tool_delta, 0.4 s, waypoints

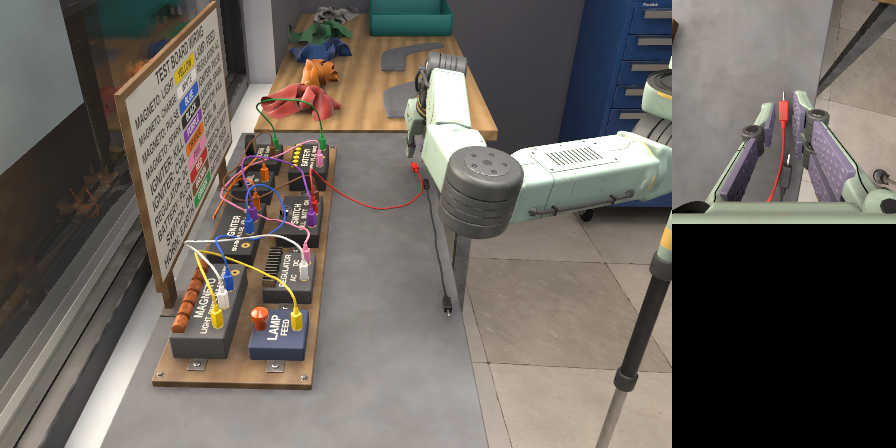R 165 540 1177, -8 84 54, 99 0 15, 18. Base. Camera 594, -1 52 85, 100 2 0

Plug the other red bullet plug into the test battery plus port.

R485500524500500499500
